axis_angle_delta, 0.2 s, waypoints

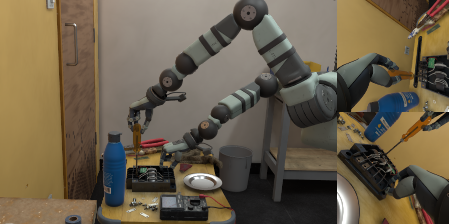R 523 265 31, 22 22 -95, 64 70 31, 7, tips 13 25 104, 13 51 106, 6 38 53, -9 36 46. L 542 382 196, 2 19 -98, -100 -6 -4, 16, tips 10 -25 104, 20 -50 105, 5 -56 105, -9 -36 47. Camera -260 1230 566, 61 -75 -26, -77 -63 3

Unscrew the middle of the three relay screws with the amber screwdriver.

right position: 0.0 0.0 -0.3; rotation: -0.97 0.14 0.20 0.1; gripper: 0.0; thumb: 0.3 2.0 -0.7; index: 0.5 -2.4 -1.2; middle: 0.0 0.0 0.0; ring: 0.0 0.0 0.0
left position: 0.3 -0.1 -0.4; rotation: 0.00 0.00 1.00 23.6; gripper: 0.1; thumb: 0.1 -1.8 -0.6; index: -0.1 0.4 -0.1; middle: 0.0 1.4 -0.6; ring: 0.0 0.0 0.0
